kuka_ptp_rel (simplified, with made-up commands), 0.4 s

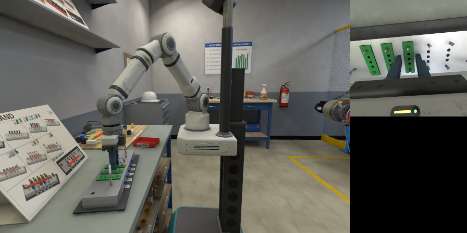R joints -56 41 95 0 44 46, 379 476 52, 0 0 -100, 18 -98 0, 30. Torso joints 527. Base. Camera 89 1102 347, 9 -98 -18, -100 -9 -2

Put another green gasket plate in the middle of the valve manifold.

PTP_REL {A1 1.36, A2 -2.92, A3 0.59, A4 -0.02, A5 2.39, A6 -2.86}
GRIP(30.0)
